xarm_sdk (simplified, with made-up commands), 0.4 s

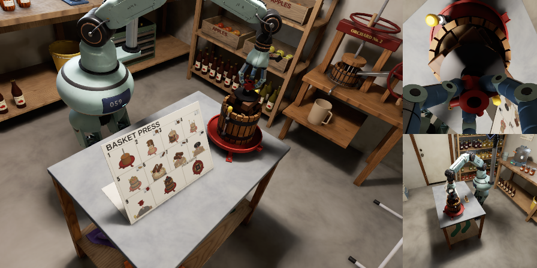R 528 339 1062, 0 -4 -100, 40 -91 4, 25, tips 0 -16 145, 19 10 146, -22 11 147. Base. Camera 960 -598 1634, -41 63 -66, 75 65 15
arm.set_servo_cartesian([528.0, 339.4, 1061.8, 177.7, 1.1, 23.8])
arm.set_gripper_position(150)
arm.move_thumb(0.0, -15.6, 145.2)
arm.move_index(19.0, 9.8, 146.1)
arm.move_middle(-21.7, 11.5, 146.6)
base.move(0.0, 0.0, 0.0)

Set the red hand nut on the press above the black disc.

arm.set_servo_cartesian([535.1, 336.9, 1061.5, 178.0, 1.0, -27.4])
arm.set_gripper_position(61)
arm.move_thumb(-1.0, -2.6, 139.0)
arm.move_index(-4.3, 1.8, 134.1)
arm.move_middle(3.0, 0.1, 133.6)
base.move(0.0, 0.1, 0.0)
